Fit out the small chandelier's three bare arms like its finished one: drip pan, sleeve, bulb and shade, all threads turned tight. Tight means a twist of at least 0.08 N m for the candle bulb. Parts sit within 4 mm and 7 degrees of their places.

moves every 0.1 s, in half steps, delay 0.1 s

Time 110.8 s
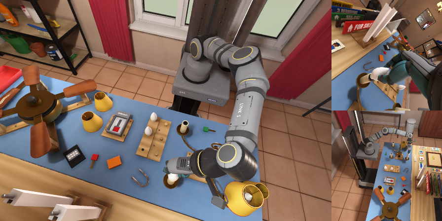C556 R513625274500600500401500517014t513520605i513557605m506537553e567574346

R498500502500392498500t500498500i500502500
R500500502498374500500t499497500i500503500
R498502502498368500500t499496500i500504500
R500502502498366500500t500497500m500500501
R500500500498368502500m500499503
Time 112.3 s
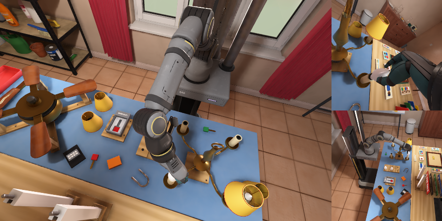C556 R513624274500600500575500434021t513516605i513562605m505537560e522560359

R497502504500452498500m500500502
hold
hold
hold
hold
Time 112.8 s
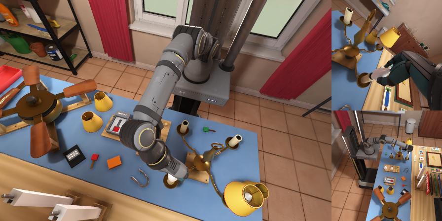C556 R513625275501600500587500451021t512516605i513562605m505537562e519566355

R500500500500504500500t500503500i500497500
R500498500500508500500t500509500i500495500
R500498500500522500500t500508500i500495500
R500498500500538500500t500505500i500495500
R500500500500570500500t500501500i500498500
R500500500500598500500t501505499i501494499
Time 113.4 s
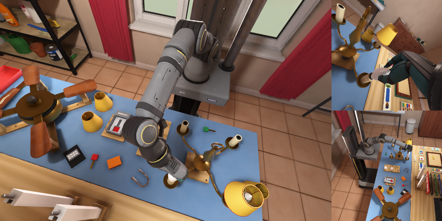C556 R513625274501600500576500435014t512521605i513558606m505537562e521561359

R498500500500618502500t502511497i501491497m500500497
R498500502500628502500t502514496i501488496
R496500502500630500500i501489497
R496502502500628500500t502513497i501488497m500500497
R496502502498622500500i502487497
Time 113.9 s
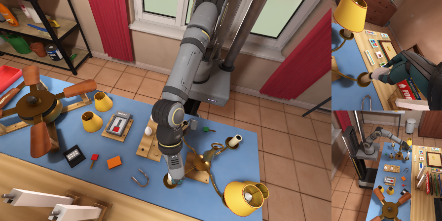C556 R513625274500600501501501400011t512523604i512558605m506537559e536547367

R498502502498618500500m500500497
R498502502498620500500e643526467
R496500501500624502500t501511497m500500497
R498498500501628504500
R498498500501632506500
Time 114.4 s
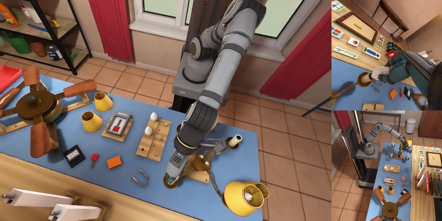C556 R513625275503600500426502432011t514523604i513558605m506537555e561552361

R498498500501634506500t499511497m500501498
R500498502502630504500
R500500502502616504500
R501500504502596502500t499514496
R501500504502564502500
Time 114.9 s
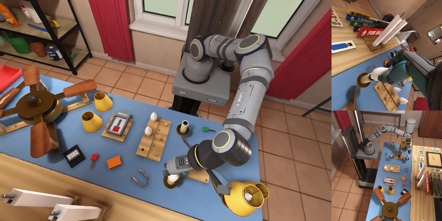C556 R513625274500600499401500516012t513522605i513556605m506538553e568572348

hold
hold
hold
hold
hold
R498498502500500500500
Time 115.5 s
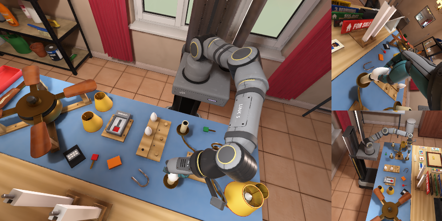C556 R513625274500600500403500525012t513522605i513556605m506538553e565575345

hold
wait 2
R498500502500488500500t500508498i501493498
R498500502500470500500t500501500i500499500
R498500502500436500500t500499500i500501500
R498500502500404500500t500499500i500502500
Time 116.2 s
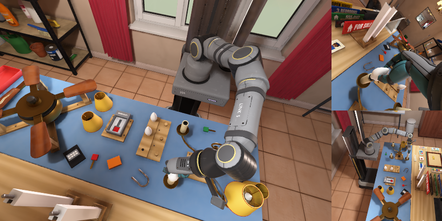C556 R512625274500600499402500518014t514521605i513556605m506538553e567572347

R498500502500380500500t499499500i500502500
R498500502500370500500t499498500i500503500
R500502502500366500500t499496500i500504500m500499503
R500502502500366500500m500500505
R502500500498368500500t500498500m500500505
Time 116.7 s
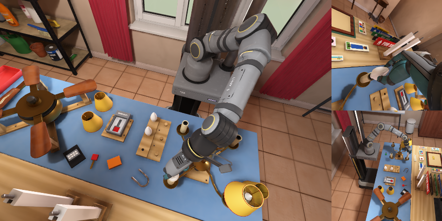C556 R512626275501600501420502440019t513517605i513560605m506537554e562553361

R502494498496372502500i500501500m500500505
R499490496496376502500m500500505
R499488496496376501500m500499504
R499488496496372499500i500499500
R499490496496368497500m499500502
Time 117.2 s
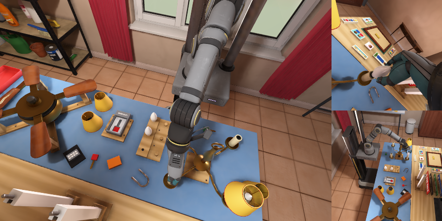C556 R513626275500600502495502400022t513516605i513563605m506537561e535548367

R501492496496364497500e411562463
R500494498496366497500e427580447
R498498500496380499500
R498500502498400498500
R499502504500436500500
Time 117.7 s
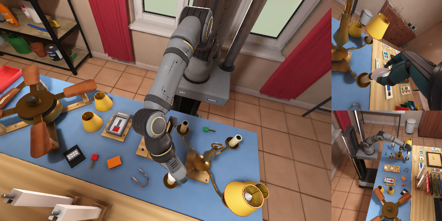C556 R513625274500600500575500433021t513516605i513563605m505537562e521562358

R499500504500466500500
R498500502
hold
hold
hold
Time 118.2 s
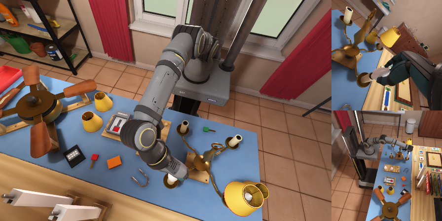C556 R513625274500600500587500451021t513516605i513563605m505537562e519566356

R500498500500504500500t500507500i500494500
R500498500500508500500i500490500
R500498500500522500500i500494500
R500500500500538500500t500506500i500496500
R498500500500570500500t500505499i500495499m501500499
R498500500500598500500t501510497i501491497m501500497
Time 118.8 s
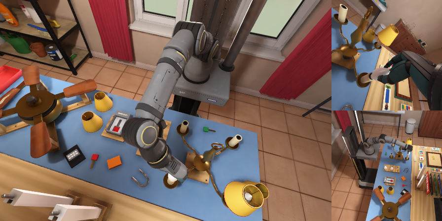C556 R513625274500600500580500439014t513521605i513557606m505537562e521561359

R498500500500618500500t501513496i501487496
R498500502500628500500t501513496i502487496m500500497
R496502502500630500500t501514496m500500497
R496502502500628500500
R496502502498622500500t502512497m500500497
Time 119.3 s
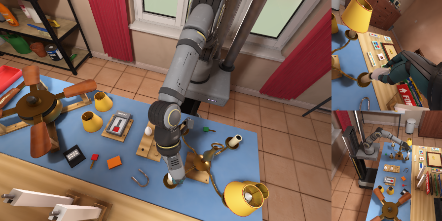C556 R513625274500600501510501401012t512523604i513557605m506537558e536547367

R496502502498618500500
R496502502498620500500
R496500502500624502500i501485496m500500498e647552455
R498498500501628504500
R498498500501632506500
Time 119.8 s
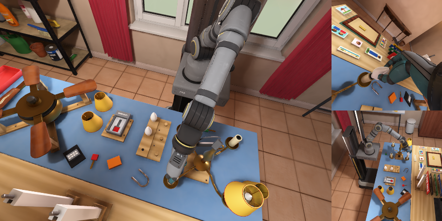C556 R513625275503600500426502433011t516523604i513557605m506537555e561552361

R498498502501632506500t497512497m500501498
R498498502502630504500
R501500504502616504500
R501500504502596502500
R501502506502564502500
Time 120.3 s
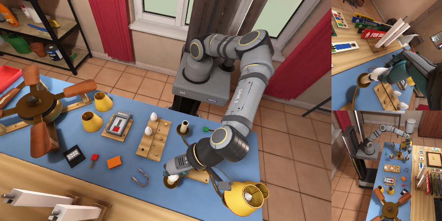C556 R512625274500600499401501510013t513521605i513555605m506538553e568571348

hold
hold
hold
hold
R501500504502500500500
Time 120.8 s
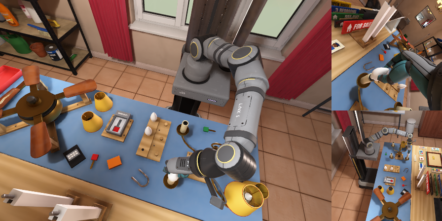C556 R512625274500600499403500525013t514521605i513555605m506538553e565575345

hold
hold
hold
R498498502500500500500
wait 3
R498498502500500500500
hold
hold
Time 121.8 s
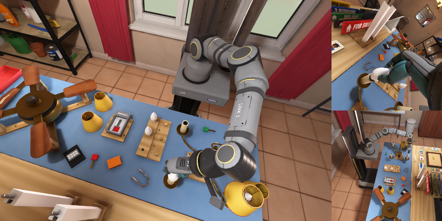C556 R512625274500600498404500526013t513521605i513555605m506538553e565575345

hold
R498500502504486499500t499510497i501492498
R501500504504470499500t500503499i501498499
R501500504504436499500t500499500i500501500
R501500504502404500500t500499500i500501500
R498500502502380502500t500498500i500502500
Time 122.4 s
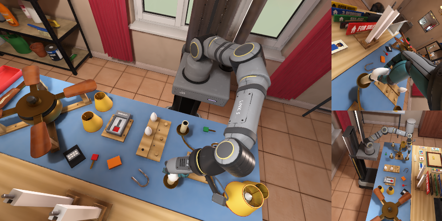C556 R512625274500600499400500507015t514520605i513556605m506538553e569568350

R500502502500368502500t500498500i500503500
R500504500500364500500t499495500i500506500m500499502
R500504500500364500500t499497500i500505500m500499505
R500500500498370500500
R500494498496374501500m500500505
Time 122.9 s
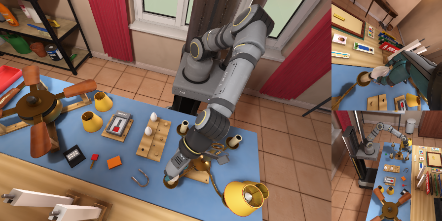C556 R512627275502600502433502426021t513516605i513562605m506537556e556550363

R500490498496376501500m500500505
R499488496496376501500
R499488496496372499500
R499490496496368499500i500498500m499500502
R499492496496364497500t500501499i500499500
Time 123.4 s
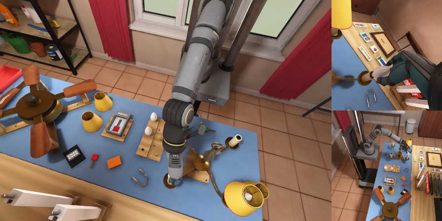C556 R513626275499600502513502401022t513515605i513563605m506536561e530549366

R500494498496366497500
R498498500496380497500t500501500
R496500502498402498500
R496500502500436498500
R498500502500466500500
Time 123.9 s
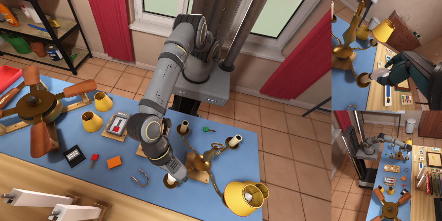C556 R513625274500600500582500443021t513516605i513562605m505536562e518565357

R500500502
hold
hold
hold
R500500500500504500500t500506500i500495500
R500500500500508500500i500490500
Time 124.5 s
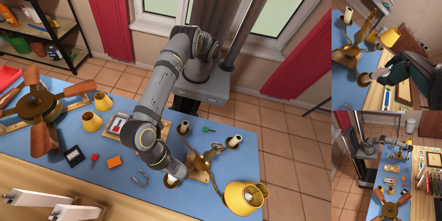C556 R513625274500600500587500451019t513517605i513562605m505536562e518566356

R500498500500522500500
R498498500500538500500t500505500i500495500e517460522
R498498500500570500500t500505499
R498500500500598500500t501510498i501493498m501500498
R498500500500620500500t501513496i502489496m501500497
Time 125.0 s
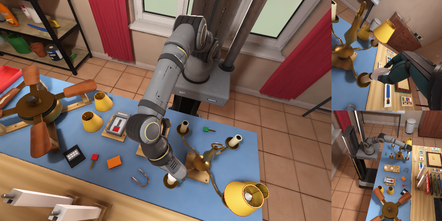C556 R513625274500600500566500425013t513521605i513557606m505536562e522558361

R496500502500628500500
R496502502500630500500t501515496i501487496m500500497
R496502502500628500500t502514497m500500497
R496502502498622500500t502513497
R496502502498618500500
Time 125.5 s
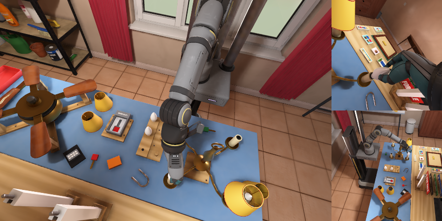C556 R513626275501600501484501401011t513524604i512558605m506536557e539547367

R496502501498618502500m500500497
R496500501500624502500e645550455
R496498501501628504500t499511497
R496498501501632506500i502485497m500501498
R498498500501632506500
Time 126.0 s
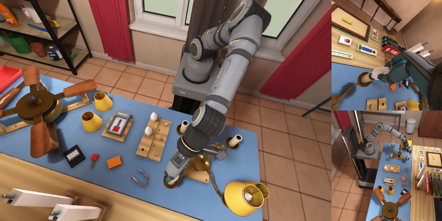C556 R513626274502600500415502447011t515523605i512557605m506537554e564555359

R498498502502630504500t497513496
R501500504502616504500
R501502504502598504500
R501502506502564502500
hold
